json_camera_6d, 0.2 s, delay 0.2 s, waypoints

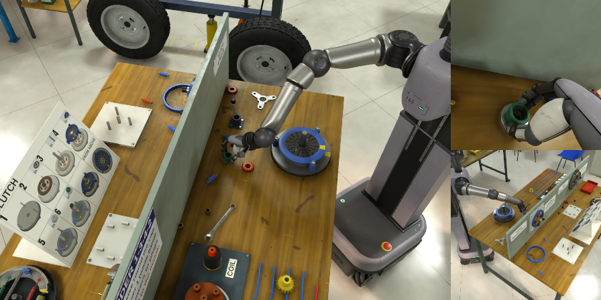R 12 20 1554, -29 70 65, -60 -66 45, 28, tips 13 17 104, 20 57 105, 5 59 105, -8 34 51. Base. Camera 1244, 0 -63 -78
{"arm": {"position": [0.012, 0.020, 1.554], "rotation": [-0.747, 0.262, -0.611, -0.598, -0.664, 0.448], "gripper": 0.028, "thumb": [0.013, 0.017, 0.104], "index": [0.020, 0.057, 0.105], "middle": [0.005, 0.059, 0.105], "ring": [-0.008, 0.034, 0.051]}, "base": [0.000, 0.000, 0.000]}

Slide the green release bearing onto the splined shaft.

{"arm": {"position": [0.011, 0.009, 1.539], "rotation": [-0.750, 0.256, -0.610, -0.593, -0.668, 0.449], "gripper": 0.011, "thumb": [0.014, 0.030, 0.102], "index": [0.019, 0.052, 0.104], "middle": [0.005, 0.052, 0.103], "ring": [-0.008, 0.034, 0.050]}, "base": [0.001, 0.000, 0.000]}
